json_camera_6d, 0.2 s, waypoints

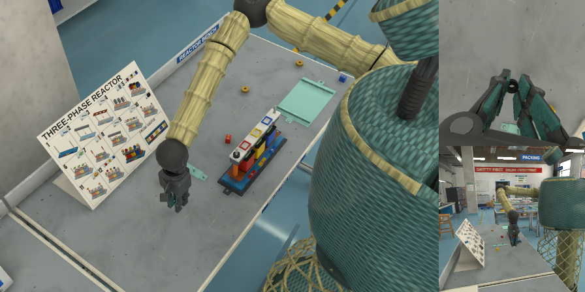R -127 170 1374, -1 64 77, -81 -45 37, 17. Base. Camera 1253, 0 -64 -77
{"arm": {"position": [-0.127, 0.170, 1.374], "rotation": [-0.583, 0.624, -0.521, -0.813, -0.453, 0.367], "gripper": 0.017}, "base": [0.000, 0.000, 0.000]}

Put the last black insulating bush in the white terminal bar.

{"arm": {"position": [-0.106, 0.123, 1.392], "rotation": [-0.583, 0.628, -0.516, -0.812, -0.451, 0.370], "gripper": 0.008}, "base": [0.000, 0.000, 0.000]}
